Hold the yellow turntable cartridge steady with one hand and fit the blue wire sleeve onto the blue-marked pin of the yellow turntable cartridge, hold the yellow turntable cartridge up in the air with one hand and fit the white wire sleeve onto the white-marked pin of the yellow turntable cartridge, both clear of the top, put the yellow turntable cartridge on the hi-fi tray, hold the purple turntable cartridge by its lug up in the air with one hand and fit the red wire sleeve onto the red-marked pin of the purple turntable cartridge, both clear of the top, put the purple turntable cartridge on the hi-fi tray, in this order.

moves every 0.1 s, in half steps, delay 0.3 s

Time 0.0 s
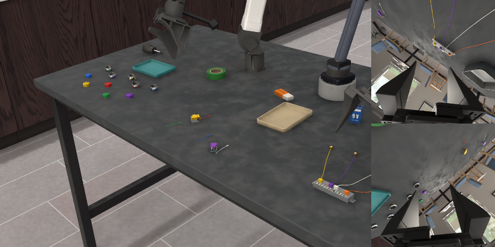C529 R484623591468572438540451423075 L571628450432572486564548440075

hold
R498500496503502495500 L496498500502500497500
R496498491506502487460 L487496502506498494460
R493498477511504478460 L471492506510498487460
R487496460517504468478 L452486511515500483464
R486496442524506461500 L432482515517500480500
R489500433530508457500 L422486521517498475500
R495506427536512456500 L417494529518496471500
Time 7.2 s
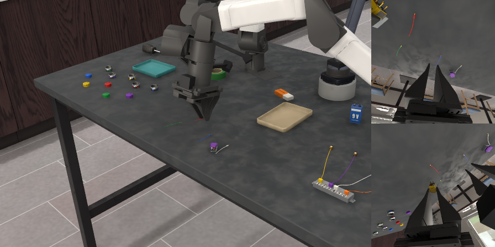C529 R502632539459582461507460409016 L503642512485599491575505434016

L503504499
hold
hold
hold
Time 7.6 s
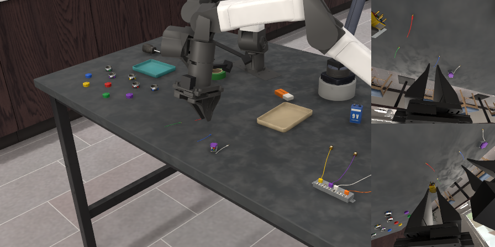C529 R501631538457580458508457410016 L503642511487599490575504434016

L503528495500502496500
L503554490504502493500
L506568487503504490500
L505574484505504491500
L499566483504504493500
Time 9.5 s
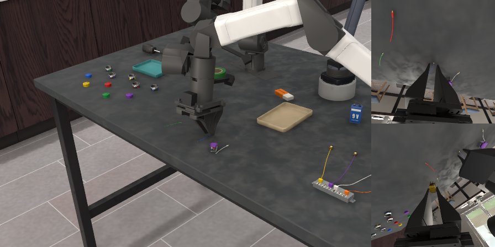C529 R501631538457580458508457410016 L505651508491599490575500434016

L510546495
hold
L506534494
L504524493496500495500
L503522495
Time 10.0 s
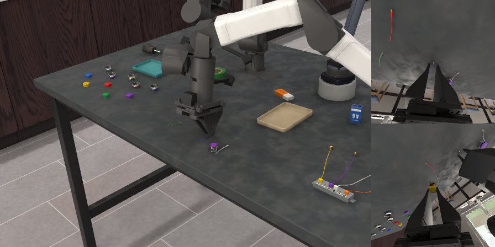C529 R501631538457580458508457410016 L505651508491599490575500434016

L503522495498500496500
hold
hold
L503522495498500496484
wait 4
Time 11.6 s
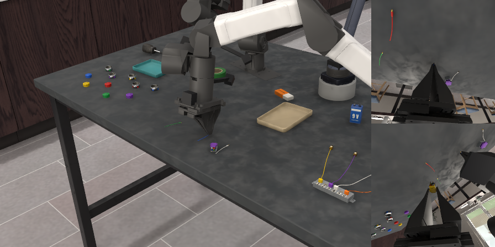C529 R501631538457580458508457410016 L505649508491599490575500434001

R494486494495496539500 L546430497542468485500
R494482487493498543500 L544428505546464486500
R490478482489500545500 L538434514548462487500
R488472477485502545500 L524444522551462489500
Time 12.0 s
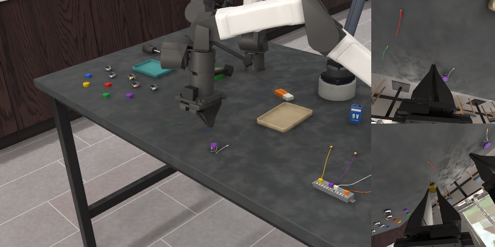C529 R502631538452577458512459410016 L507644507495600497579502439001

R489472472482504545500 L511450528552462491500
R490480470483504544500 L506452529552460491500
R493488465486504543500 L506452529552460491500
R496486465483506544500 L504448528552460491500
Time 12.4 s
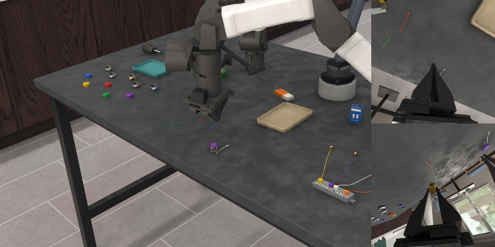C529 R503632537442568456521460411016 L511639506500599515588507453001

R497478463481508543500 L498446527552460491500
R498476464481508543500 L493444526551460493500
R502474466481510543500 L490446524550460490500
R504470470481510543500 L491446523550460490500
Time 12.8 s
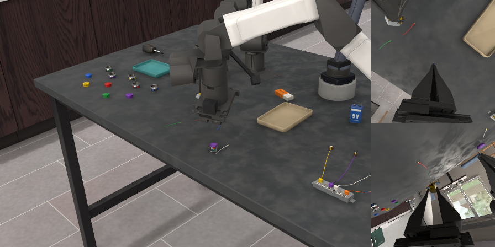C529 R504631533432555452528459413016 L514638509506593535595506470001

R509468473482512541500 L489446522550460490500
R512464477482514538500 L486444520550460490500
R514460480482516538500 L485444517550460490500
R518458485481516535500 L482442515548462489500
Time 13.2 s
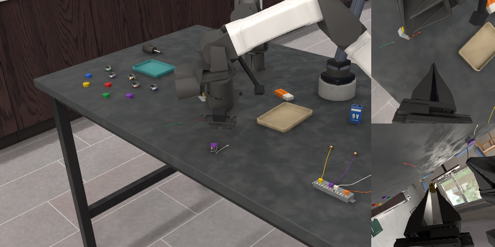C529 R507628527422537449534458416016 L515635511506583556599500489001

R522456490481516531500 L481442512549462488500
R522442487477518526500 L482440510548464487500
R522428483472518523500 L483440506548464487500
R521432485473516518500 L484442504544468489500
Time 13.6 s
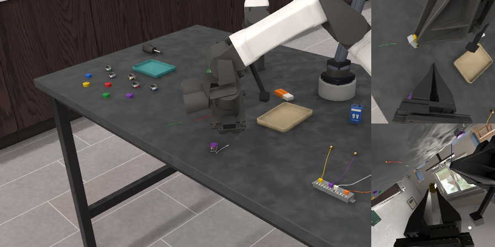C529 R510624524417523450537457418016 L515633513504571570600492503001

R519442488476516513500 L483444501538472490500
R513452489479512508500 L484450500531476495500
R509462493 L485454498523482500500
R504470493486508503500
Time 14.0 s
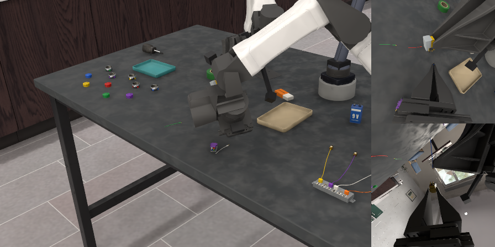C529 R515617522413510452538453420016 L515631514500557582597479514001

L489462496
R503486495495504501500 L492472498506494506500
R502492497497502501500 L496480500502498504500
R501494498 L496484500
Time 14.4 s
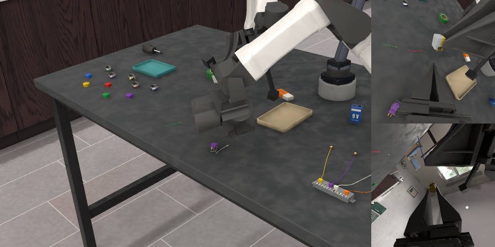C529 R516613522411505455536449422016 L514629515497549587594473518001

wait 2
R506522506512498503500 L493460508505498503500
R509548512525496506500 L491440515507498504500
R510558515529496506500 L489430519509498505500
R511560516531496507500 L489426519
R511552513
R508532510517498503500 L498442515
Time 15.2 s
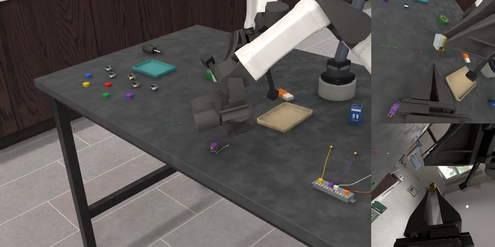C529 R516614522411506455536451421016 L513628515497548588594472518001

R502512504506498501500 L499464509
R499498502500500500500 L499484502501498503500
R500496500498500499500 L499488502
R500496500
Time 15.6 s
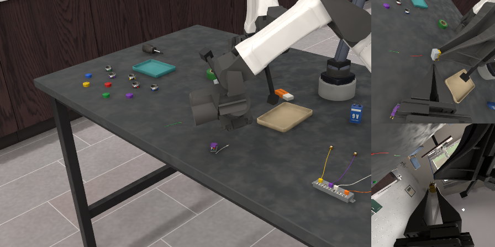C529 R517618523411507455538456419016 L513625517496547588594473518001

R500496500498500499500 L501488503502500501500
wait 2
R507496492495496497500 L508500498495502497500
R510496487493492496500 L515512498489502491500
R512498484492490493500 L519516495486504489500
R512498484492490493500 L519516495486504489500
hold
L513506498
R503498495498496499500 L506500501497502498500
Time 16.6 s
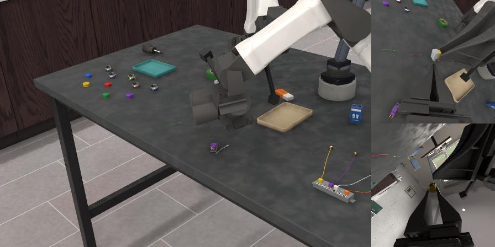C529 R517617522412507453539454420016 L513626516497549587594471519001

R501498498500498500500 L502496501499502502500
R500498500502500501500
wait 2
R504498498505496503500 L502494501500502504500
R505500496509492505500 L502494501500504507500
R505500496509494505500
R504500498505496503500 L502494501500502504500
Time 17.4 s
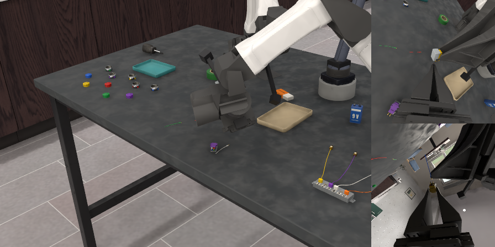C529 R518617521413507452539452421016 L514627516499550586593470519001

R501498498
hold
R501496498500498500500 L500494500
hold
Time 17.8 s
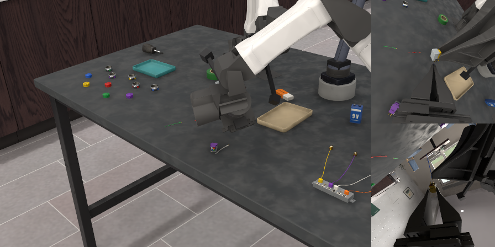C529 R518618521413507451541455420016 L514627516499550586594471518001

hold
R501496498500500500500 L498484503507498504500
R500496500 L497474505511498504500
R500498500 L494470506514498504500
R503500499502498501500 L494466506513496506500
R505506499504496500500 L493462508515496507500
R508512498507494500500 L491454507518496509500
R508518498509492501500 L490450508520496510500
R508520498512492500500 L490450508
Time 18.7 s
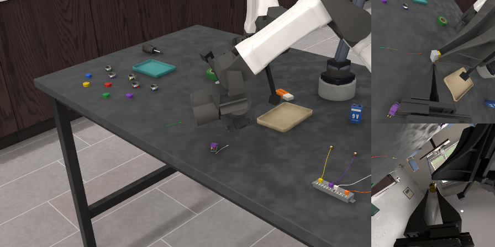C529 R518618521413507451541455420016 L514626516498549587594471518001

R505516499509494501500 L493460508514498508500
R503510499506496501500 L494472506508498507500
L497474505
hold
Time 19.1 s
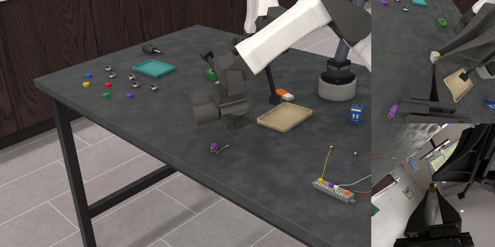C529 R518618521413508451541455421016 L514625517498547588594471518001

hold
R511530497514490499500 L490442508521496512500
R519548495523484500500 L484410511531494519500
R525564497531478500500 L479388511539494524500
R531576500538476499500 L477374512545492527500
R531578500539476500500 L478376510
R529578501
L478378510
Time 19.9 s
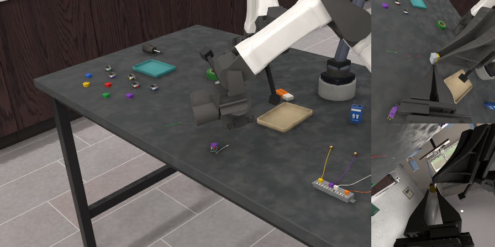C529 R517618521413507452541455420016 L513624517497546589594471518001

R527574502537476501500 L478382510
R522562502532480501500 L481402508533492522500
R516548500525486501500 L485424505525494517500
R510534499518490501500 L491446504518496513500
R503518499509494501500 L496468502509498508500
R496498500500500500500 L503494499499500502500
R487480502491506499500 L509518496492502498500
R488478500490506501500 L509522496490502497500
hold
R498488496494502499500 L507508500496502500500
R502496497498498499500 L504498500499502502500
L503496502
R502496497
L503496502501500503500
hold
L503496499
hold
L504496500499500502510
L503496502499502502506
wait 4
L502506492498502499500
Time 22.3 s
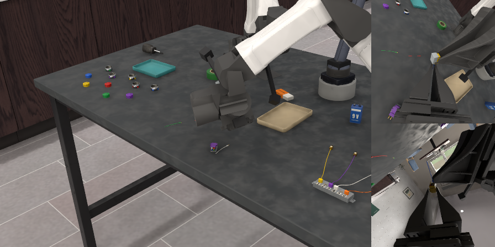C529 R517618521413507452541456420016 L513624516497546589594471518005

R498496499500500500500 L501514482497502498500
L504514474495502497500
R499494497 L502512469
R499484495496498500500 L504512463
R496476491492498498500 L507512462
R487472490487500494500 L511518467492506498500
R476470493484504492500 L516524473486512501500
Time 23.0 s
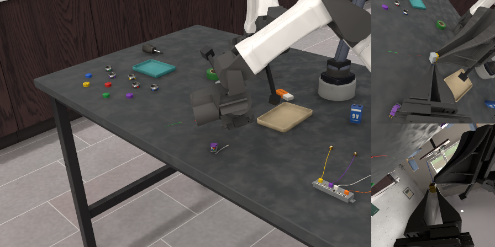C529 R517618521413507452540456420016 L513624514496546589594472518005

R462466493477508488500 L519534484477522507500
R452464494470512484500 L524544491471530513511
R449462495464514483500 L526550492465534516500
R446462496462514482500 L528554491463538520500
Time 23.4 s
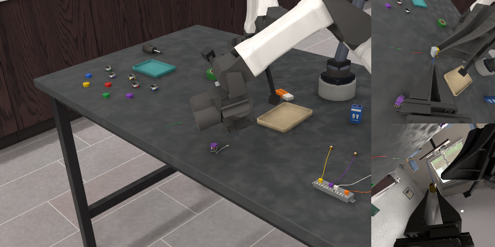C529 R516617521412507452539454420016 L514624510497548588595474518005

R450464498462512482500 L529554487460540520500
R450464498460512481500 L527554486460542520500
R452464499459510482500 L525552485460544520500
R453466497459510482500 L524550484462544521500
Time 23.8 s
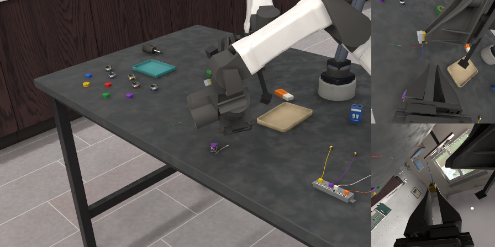C529 R509616522410508458531444423016 L515627509501558582598484511016

R455480494464510483500 L518550483461544523500
R456494492468510483500 L512548479460544525500
R456494492468510483500 L504548477460546527500
R456496492468510483500 L497546475459546529500
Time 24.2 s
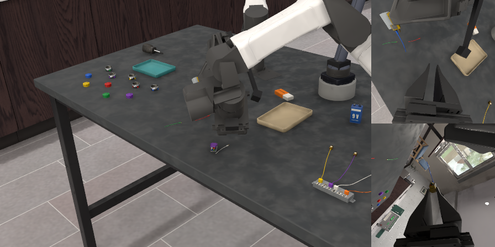C529 R501614523407509464521432430016 L517631507505571570600497496016

R456498495468510483500 L495546474459546529500
R455498497468510483500 L496546472458546526500
R457496498468510483500 L494546471460546525500
R455494497468510483500 L491544469460546525500
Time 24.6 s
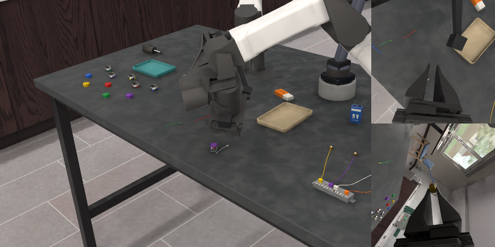C529 R494613525406510469511420441016 L518634505506583555597508476016

R458490496467510485500 L486540466460548525500
R458490496467510485500 L482542464459548522500
R460492497469510486500 L480542463457548521500
R460494497469510486500 L478544463458548519500
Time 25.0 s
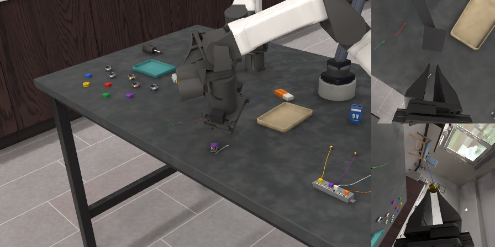C529 R488612526404511473503412452016 L519638503506591540590512457016

R461494495469508486500 L474546466456546518500
R462494493469508486500 L471546466459544517500
R465496493471506487500 L467544469460540516500
R469496493474504489500 L466540470466536514500
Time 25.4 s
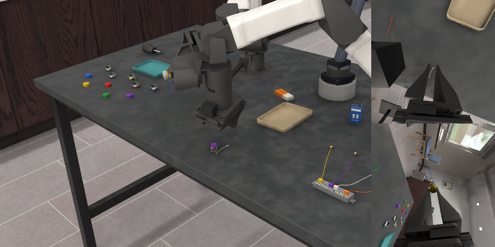C529 R483610527404512476497407464016 L518640500504597526580512441016

R476498493480502490500 L469534474472528511500
R482502491485500491500 L471528478478522510500
R488502488490500494500
R492502490
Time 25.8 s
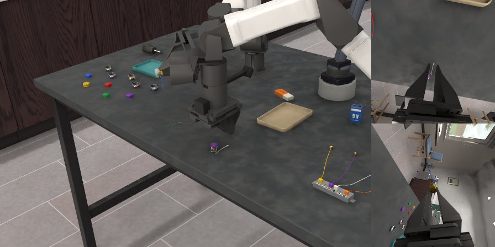C529 R478608528403514479491403477016 L516644497502599510568506427016

R495498492497500498500 L487510494493506503500
R499496497497500501500 L492504498496504502500
R499496497 L494502499499502502500
hold
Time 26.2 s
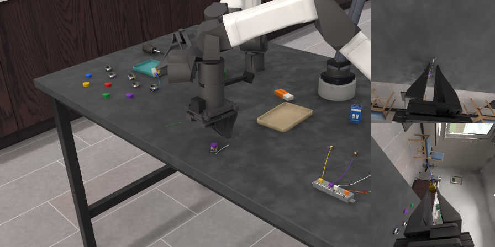C529 R476608528403514479489402483016 L514645494499600503563503422016

hold
L497524493497504498500
L500542488493504496500
L500554488494506494500
L499564490
L501566491
L501562491
hold
L497536493
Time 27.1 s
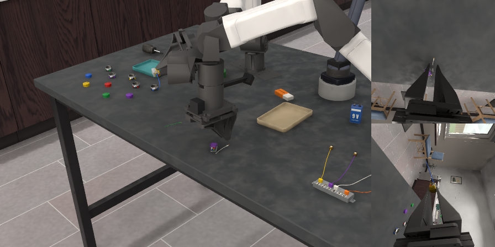C529 R477608528403514479489402483016 L514647494500600502562502422016

L495520497497502501500
L496508500499500502500
L497504501
hold
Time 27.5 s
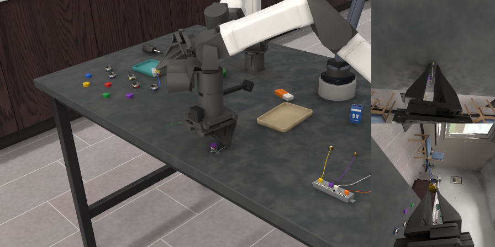C529 R477608528403514479489402483016 L514650494500600502562502421016

hold
L497502493495500501500
L497498489
L496498491
L499500495497500501500
L504520498499500495500
L511542497497500489500
L513546498498500487500
hold
L508534498498500492500
L504522498499500495500
L504520498
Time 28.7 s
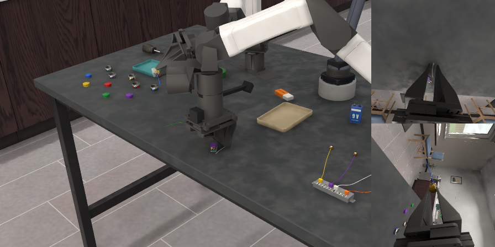C529 R477608528403514479489402483016 L514651494501600502562501421016

hold
hold
L504520498499500495484
hold
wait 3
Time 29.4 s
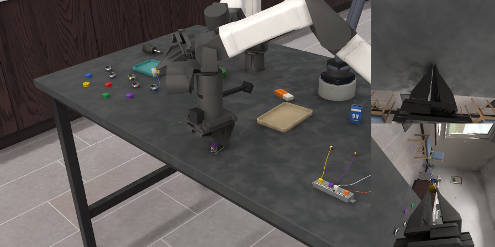C529 R477608528403514479489402483016 L514651494501600503562501421001

hold
R498496499 L503478495499502502500
R498494499 L504440493500502507500
R497490493496498502500 L509418496502498508500
R491488488 L507400500505492510500
R489490484497498505500 L487394499509486520500
R486492480499498506500 L464402494512476526500
R482494475500498507500 L450418491517468529500
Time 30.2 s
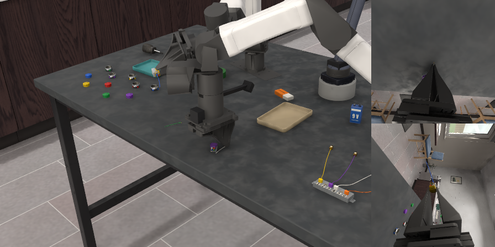C529 R476608528403514479489402483016 L515650494502600503562501422001

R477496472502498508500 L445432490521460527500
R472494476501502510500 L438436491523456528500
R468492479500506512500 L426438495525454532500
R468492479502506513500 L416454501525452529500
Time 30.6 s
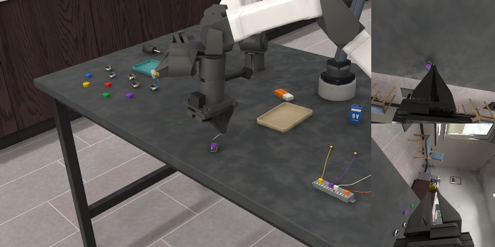C529 R476609527403513479491402482016 L512640493494600506568508427001

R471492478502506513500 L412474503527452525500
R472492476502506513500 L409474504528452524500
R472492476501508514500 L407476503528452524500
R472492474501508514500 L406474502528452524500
